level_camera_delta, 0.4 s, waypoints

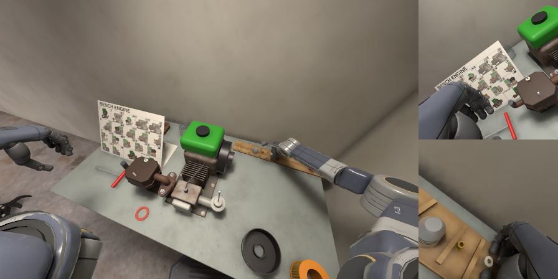R 371 669 494, 0 100 1, 34 0 94, 14, tips 17 27 106, 17 68 108, 7 43 74, -10 40 66, -21 39 59. L -413 313 218, 1 100 0, -25 0 -97, 35, tips 15 -22 124, 21 -72 126, 4 -72 125, -13 -73 121, -28 -74 110. Base. Head 5 47. Camera 675, 0 73 68, 100 0 0

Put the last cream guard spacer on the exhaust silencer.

R500500500500500500491t500504500i501491500m500500500r500500499l500500500 L500500500t500500501i500500500m500500500r500500500l499501500 B500500500
